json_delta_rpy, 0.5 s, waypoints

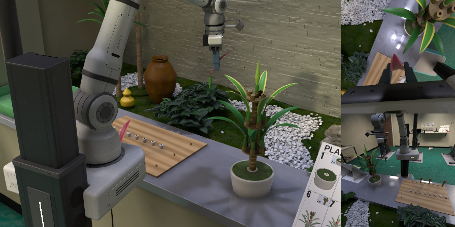R 558 -182 436, 2 -5 -100, -93 -37 0, 29. Base. Camera -988 -831 999, 80 44 -41, 47 -88 -2

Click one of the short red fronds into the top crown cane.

{"arm": {"position": {"x": -14.4, "y": -170.3, "z": 64.6}, "rotation": {"roll": -2.1, "pitch": -0.8, "yaw": -23.6}, "grip": 0.00}}
